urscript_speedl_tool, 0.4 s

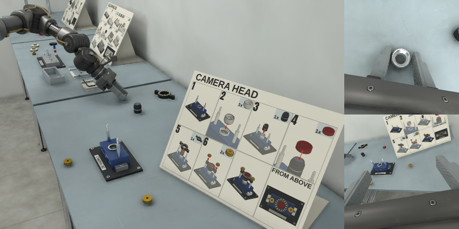R -317 241 428, 70 30 65, 67 6 -74, 110. L -204 570 1301, 69 72 -4, -6 0 -100, 35. Camera 1414, 0 45 89, 100 0 0

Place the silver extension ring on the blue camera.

speedl(in_tool([0.000, 0.000, 0.000, 0.00, 0.00, 0.00]), a=5) # right
rq_move(0) # right
speedl(in_tool([-0.001, 0.000, 0.002, 0.00, 0.00, 0.00]), a=5) # left
rq_move(255) # left
